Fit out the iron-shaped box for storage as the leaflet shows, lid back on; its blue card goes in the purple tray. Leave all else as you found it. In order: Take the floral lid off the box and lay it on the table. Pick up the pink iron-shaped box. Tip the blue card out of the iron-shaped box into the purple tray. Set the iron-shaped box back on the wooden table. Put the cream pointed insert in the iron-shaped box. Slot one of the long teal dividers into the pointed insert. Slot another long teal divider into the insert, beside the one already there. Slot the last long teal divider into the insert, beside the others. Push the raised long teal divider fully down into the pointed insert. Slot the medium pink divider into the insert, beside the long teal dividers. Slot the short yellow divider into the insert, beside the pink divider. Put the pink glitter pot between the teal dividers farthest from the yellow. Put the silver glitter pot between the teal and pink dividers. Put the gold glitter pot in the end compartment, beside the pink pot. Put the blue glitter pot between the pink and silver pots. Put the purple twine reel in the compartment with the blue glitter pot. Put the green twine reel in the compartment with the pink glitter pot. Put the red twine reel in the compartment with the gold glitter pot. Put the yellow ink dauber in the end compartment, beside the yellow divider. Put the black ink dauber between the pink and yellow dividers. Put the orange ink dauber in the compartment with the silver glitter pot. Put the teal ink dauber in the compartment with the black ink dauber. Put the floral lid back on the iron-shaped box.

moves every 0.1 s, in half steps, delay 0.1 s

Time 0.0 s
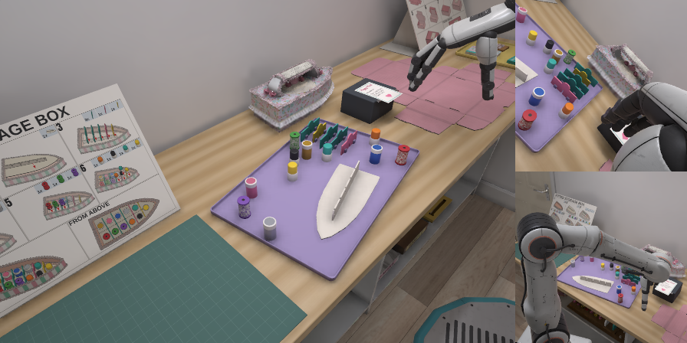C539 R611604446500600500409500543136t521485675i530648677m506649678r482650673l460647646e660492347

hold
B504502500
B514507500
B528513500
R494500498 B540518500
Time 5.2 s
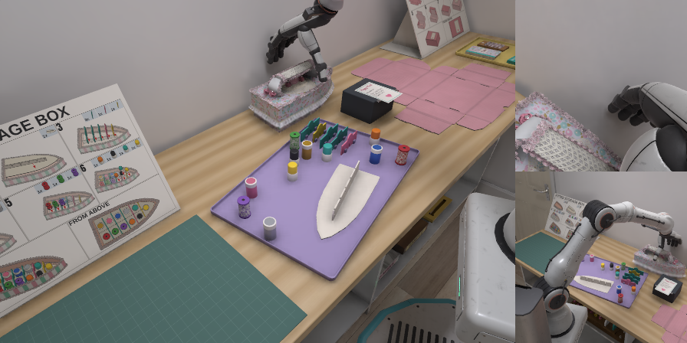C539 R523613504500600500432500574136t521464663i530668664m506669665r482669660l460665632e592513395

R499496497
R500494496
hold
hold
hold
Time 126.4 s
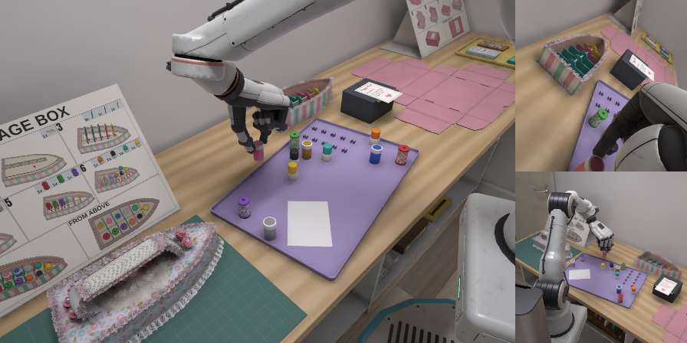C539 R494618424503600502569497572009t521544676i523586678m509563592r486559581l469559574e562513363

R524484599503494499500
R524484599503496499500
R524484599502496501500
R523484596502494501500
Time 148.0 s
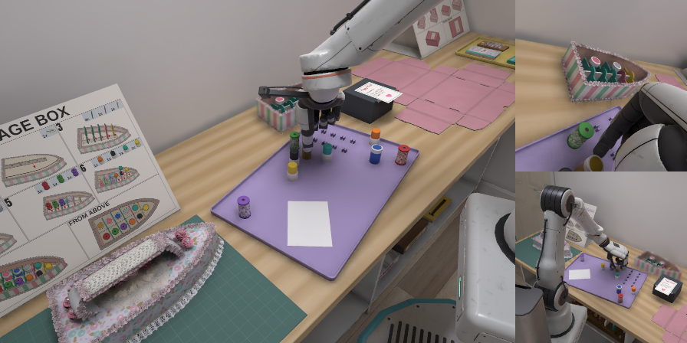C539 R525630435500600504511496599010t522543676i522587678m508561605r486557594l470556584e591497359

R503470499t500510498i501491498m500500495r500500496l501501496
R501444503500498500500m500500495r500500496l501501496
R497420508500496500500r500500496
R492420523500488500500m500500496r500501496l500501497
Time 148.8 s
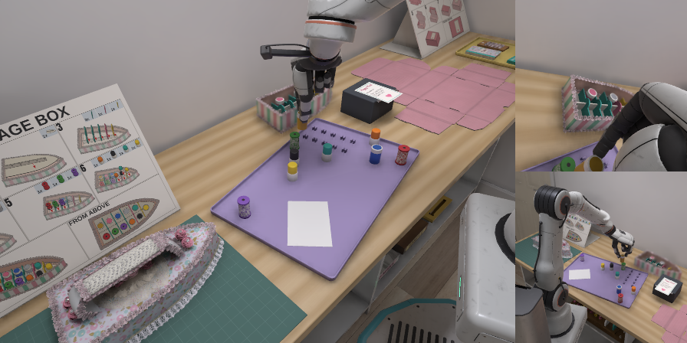C539 R522611444500600503493497600009t521544676i522586678m509562593r486558583l470558575e600494356

R476496566502462501500t501509498i501491498m500501497r500502498
R477494564503464502500t501510498m500502498l500501499
R478492560502466504500r500502499
R481492555502470504500r499502499
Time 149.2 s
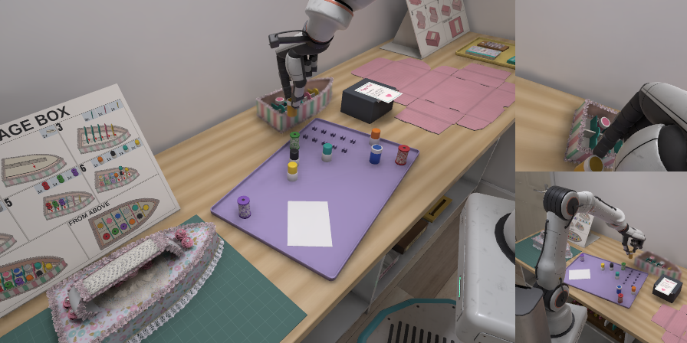C539 R516610458500600503465498594010t522544676i522587678m510563589r486559580l469559573e597496363

R487494546503476502500t500508498i501491497
R489494538503480502500t500507499i501493498
R488494533501482503500t500506499
R490496534501482503500i501494498m500499501r500500501l501499501
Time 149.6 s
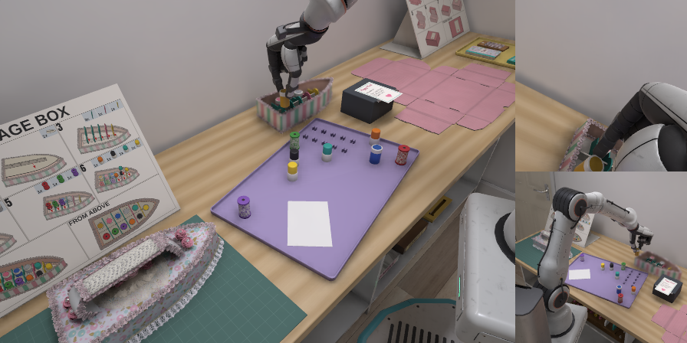C539 R512609468499600503447497585010t522544676i522586678m510564589r485561579l469560572e594499370

R488498533501480503500t501506498i501495498
R489498531501482503500t501505499m499499502r500499502l501499502
R489498531502482501500m499500502
R490502534502480501500t500509498i501492498
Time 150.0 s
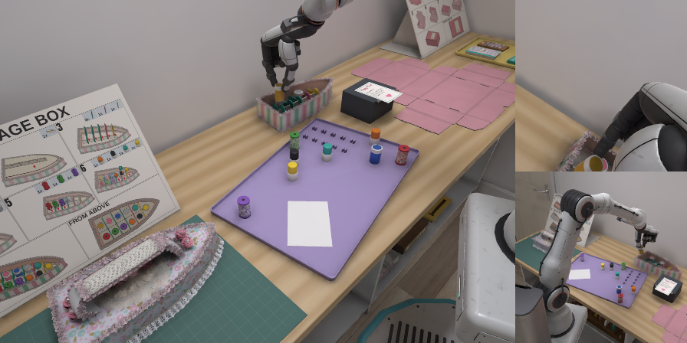C539 R509608476498600503435497576010t522544677i522587678m510563590r485560581l469559573e592502377

R486510541499476502500t500510497i501491498m500500499r500501499l500500499
R485518545499474502500r500501498
R489528536501480503500i501490497m500501498l500501499
R495530518501490503500t501509498
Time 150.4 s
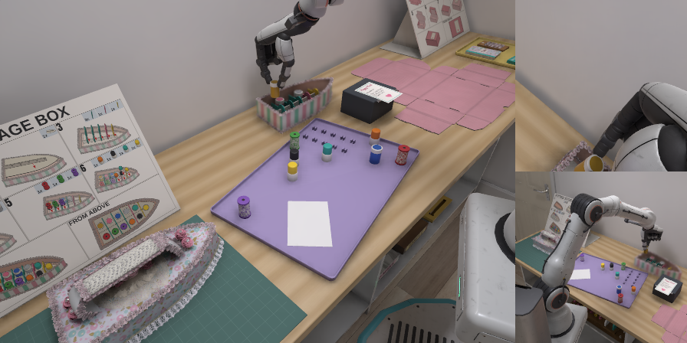C539 R506611485498600502423497564009t522545676i522587678m509563590r486561581l469559573e589508386

R500518504
hold
R499498497502500501500
hold
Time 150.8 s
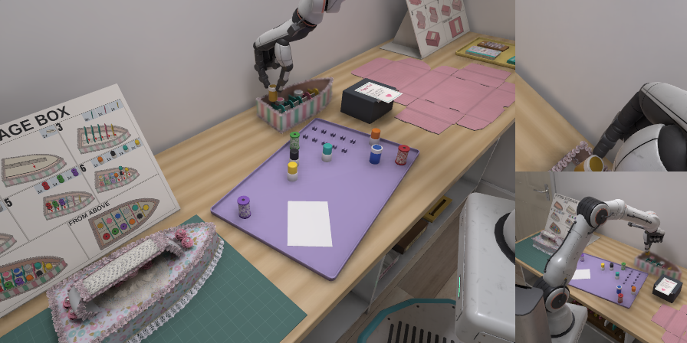C539 R505615488497600502420497560010t522544676i522586678m509564589r486561580l468560573e587511390

hold
R503504495500508500500
R503510492500512500500
R502520494502508501500
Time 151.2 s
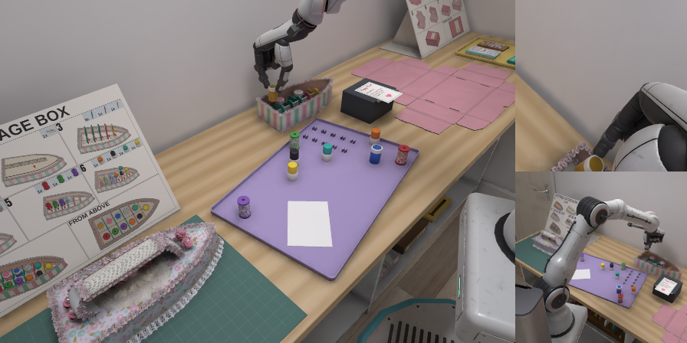C539 R505615487497600502421496562010t522544676i522586678m509564589r486561580l468560573e587511389

R501530498
R503540499
R501540498
R501532498
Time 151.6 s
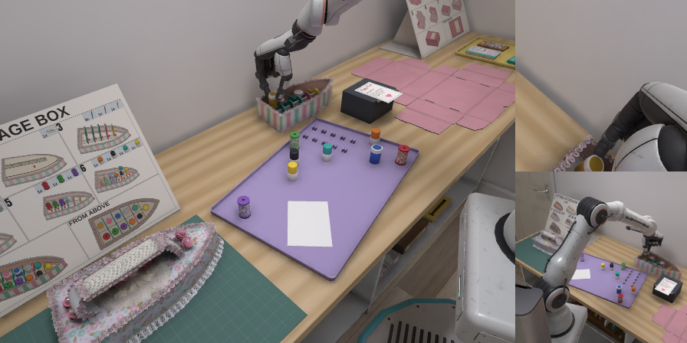C539 R505622487497600503424496564010t522544676i522586678m509564589r486561580l468560573e586512390

R501524498
R501512498
hold
hold
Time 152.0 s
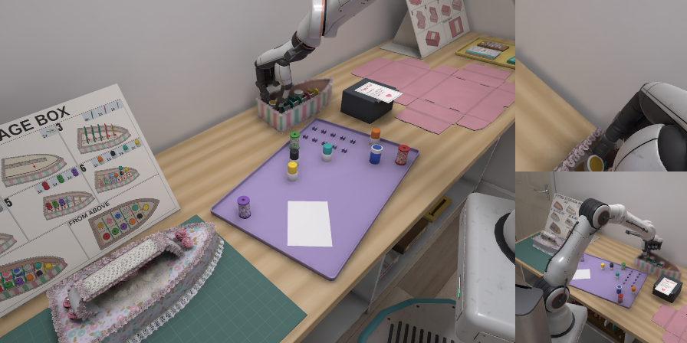C539 R505628487497600503424496564010t522544676i522586678m509564589r486561580l468560573e585514392

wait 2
R502498497
hold
R502496497
hold
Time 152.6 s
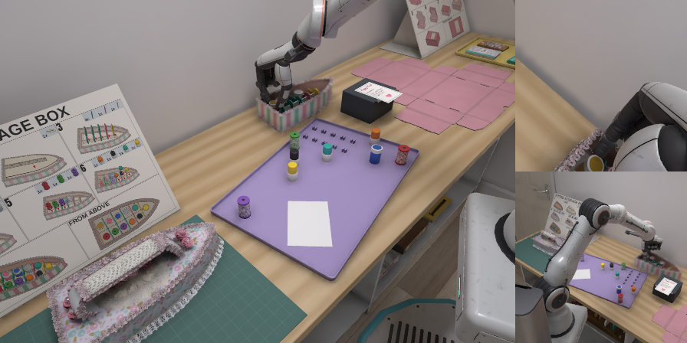C539 R505628487497600503424496564010t522544676i522586678m509564589r486561580l468560573e585514392

hold
Ri501492498r500501499l500500499
Rt500505499i500496499r500500499l501500500
Rt500499500i500501500r500499500l500500501
Rr500500501l500500501
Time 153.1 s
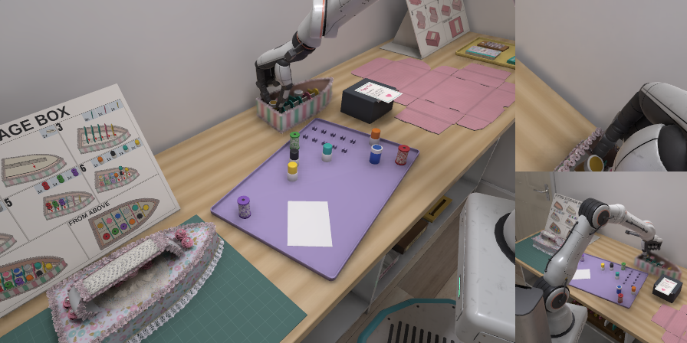C539 R505628487497600503424496564010t522544676i522587678m509564589r486561580l468560572e585513392

Rt500498500i500501500
Rt500498500i500502500
Rt500497500i499503500
Rm500500501
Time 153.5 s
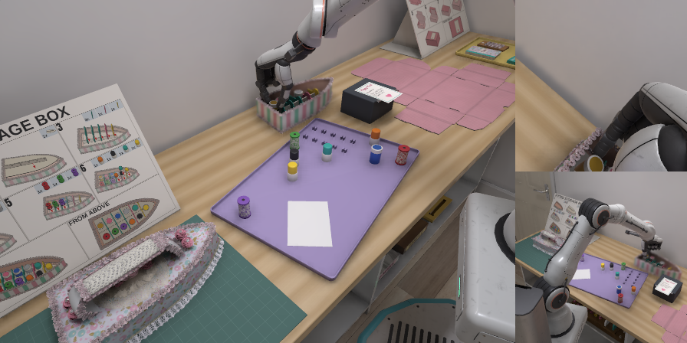C539 R505628487497600503424496564013t521542677i522589678m509564589r486561581l468560573e585513392

Rt500499500i499502500m500501505r500498506l500500503
Ri500502500m500498509r500499506l502497507
Rm500498511r500497508l502495506
R501484498m500499506r500500505l502497506
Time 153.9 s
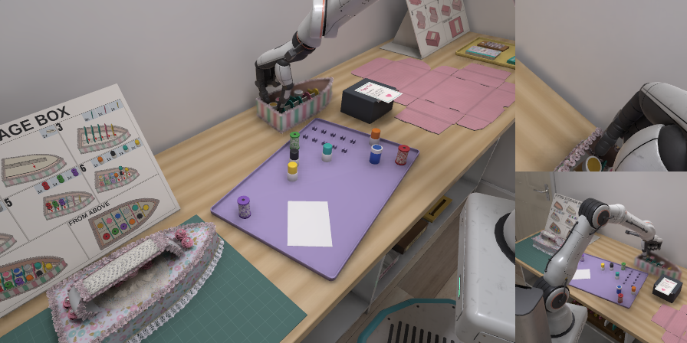C539 R505628487497600503424496564017t521540677i521593678m509564594r486559585l468559576e585513392

R501464498m500501505r500500503l501498504
R501460498m500500503r500500503
Rm500500503l500500502
R501496498498500499500m499500503r500499502l500501502
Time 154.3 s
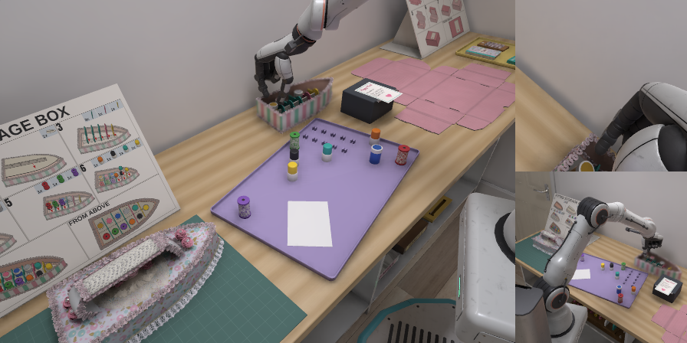C539 R505622487497600503424495564017t521540677i522593678m509563602r486559591l470555583e586512390

Rr500499502
Rm500500502
hold
R502488497500502500500t500497500i500503500
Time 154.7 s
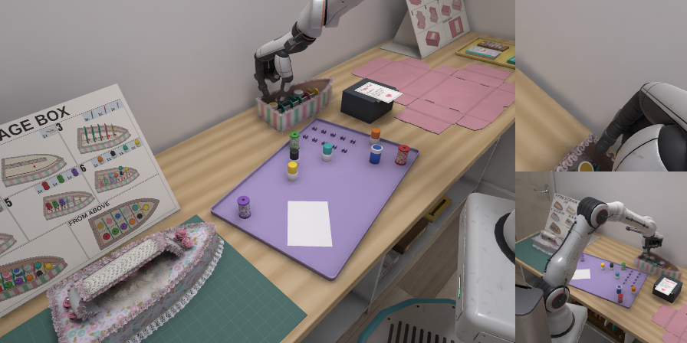C539 R505622487497600502424496564017t521540677i522593678m509562604r486557593l469555585e586512390

R506472494500504500500
R516464482502510501500t500497500
R531468467502520501500
R537480462500524500500
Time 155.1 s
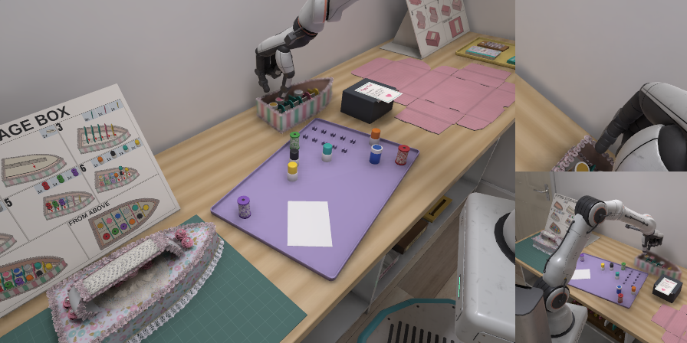C539 R506618485497600503426496568021t521537677i522596678m509562605r486557593l469555585e588509387

R531490467498522499500
R526496471498520499500
R525498473499518497500
R526498474501516498500
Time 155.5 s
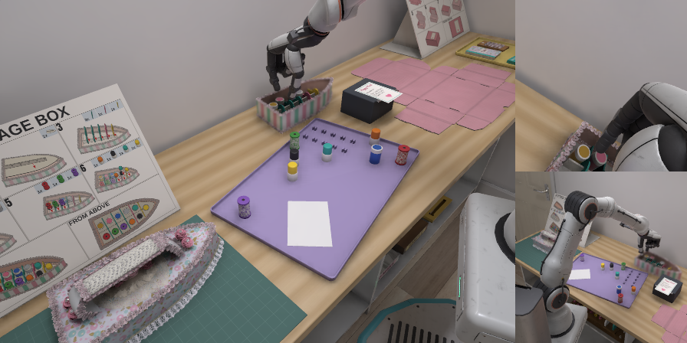C539 R513615478496600503439495579021t521536677i522596678m509562605r486557593l470555585e592503378

R526500474500516500500
R526502474498518499500
R526502474499518497500
R527502472499518497500
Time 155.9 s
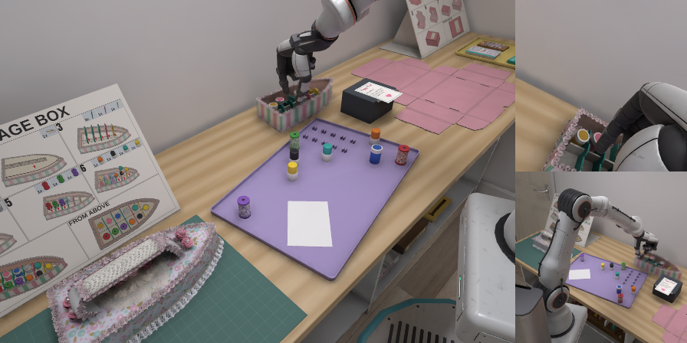C539 R519615473497600504450495587021t521536677i522596678m509562605r486557593l470555585e595500373

R526500474499516497500
R526502474498516499500
R525504473498518499500
R532506466499522497500
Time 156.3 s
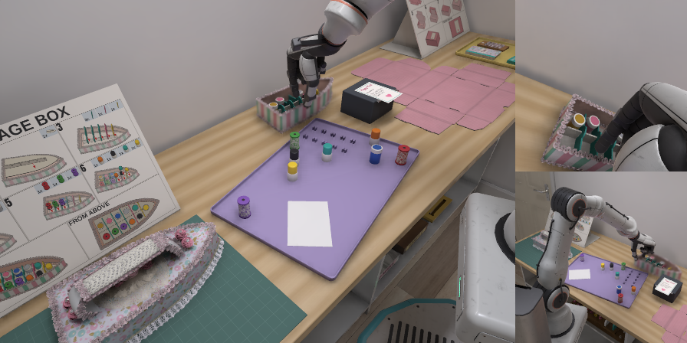C539 R525616468498600504462496592021t521536677i522596678m509562605r486557593l470555585e597497368

R543506456499530497500
R550504452500534500500
R552506450500536500500
R553508448498536499500
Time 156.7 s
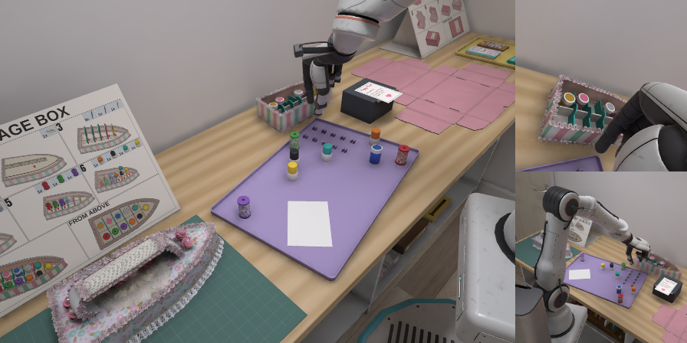C539 R533617459498600504483495598021t521536677i522596678m509562605r486557593l470555585e601495361

R552508450498536496500
R552508450498536496500
R552508450497536498500
R552508450497534498500
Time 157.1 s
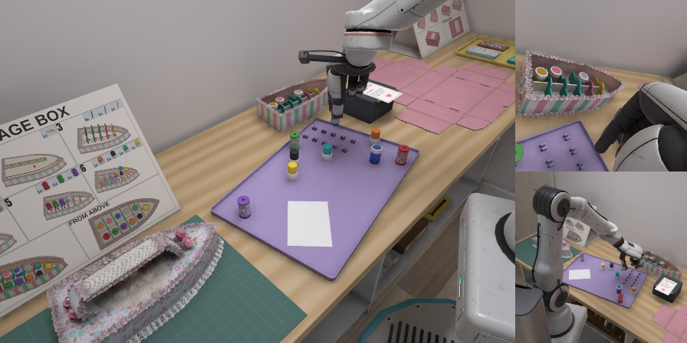C539 R545618448499600505510495599021t521536677i522596678m509562605r486557593l470555585e605493354

R554508449497536498500
R552508450497536498500
R552508450497536498500
R549510451497534498500
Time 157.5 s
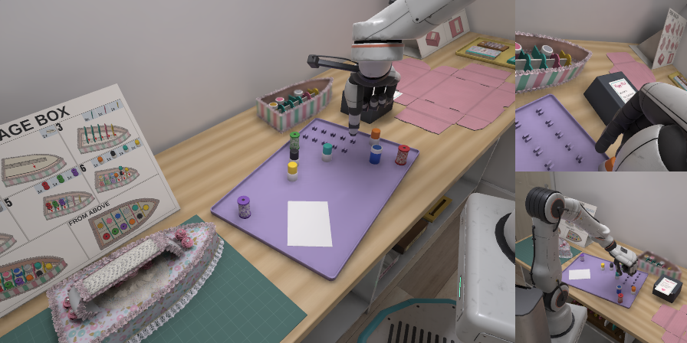C539 R556620438500600505536496593021t521536677i522596678m509562605r486557593l470555585e609492349

R544512455497530498500
R535514465497524498500
R524518478497516498500
R513516487497510498500
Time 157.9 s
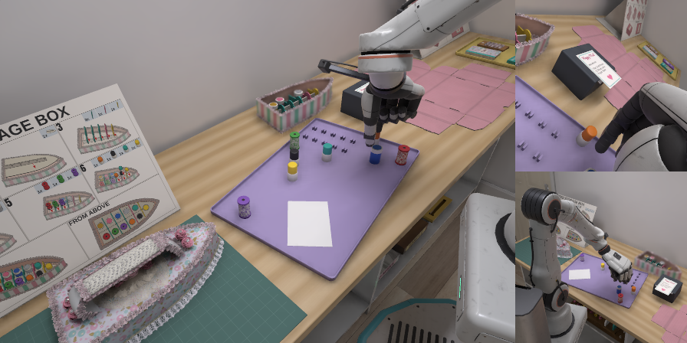C539 R566622429501600504556496583021t521536677i522596678m509562605r486557593l470555585e612492347

hold
hold
R501500498
hold
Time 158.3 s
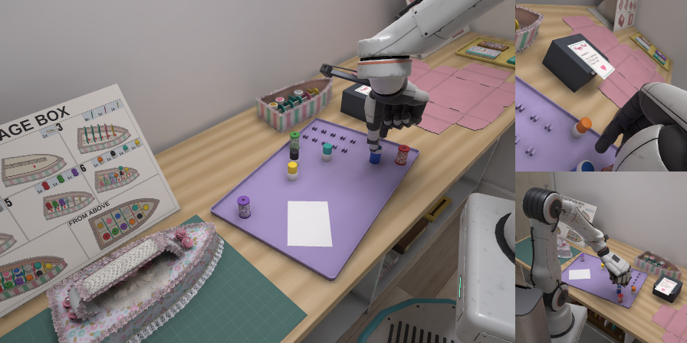C539 R567624427502600503560496580021t521536677i522596678m509562605r486557593l470556585e610492348

hold
R500502500
hold
hold
R500502500
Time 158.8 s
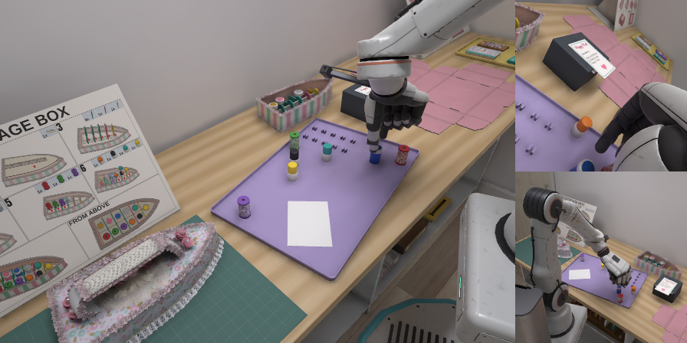C539 R567624427503600503560496580021t521536677i522596678m509562605r486557593l470555585e610492348

R500510500
R502520501
R502524501
R502522501502498501500
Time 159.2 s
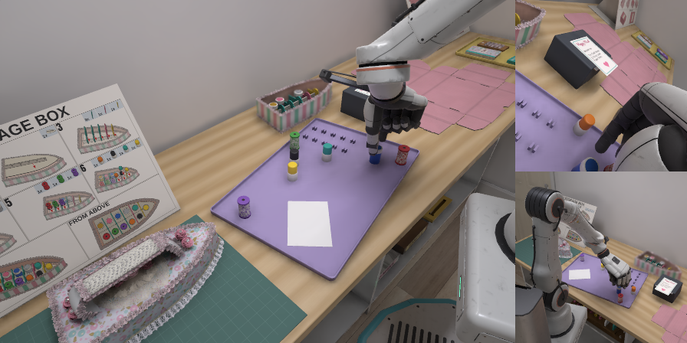C539 R567627427503600503560496580021t521536677i522596678m509562605r486557593l470555585e608492349

R500512500
hold
R500498500
hold
hold
